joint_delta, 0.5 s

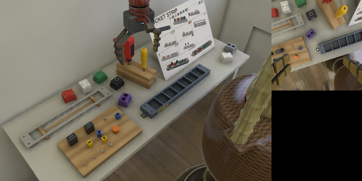R joints -41 5 21 110 0 44 41, 390 310 296, 0 0 -100, 0 -100 0, 129. Torso joints 254. Base. Camera -268 649 879, 62 -31 -72, -44 -90 0

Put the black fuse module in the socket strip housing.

R548581474394500553344437
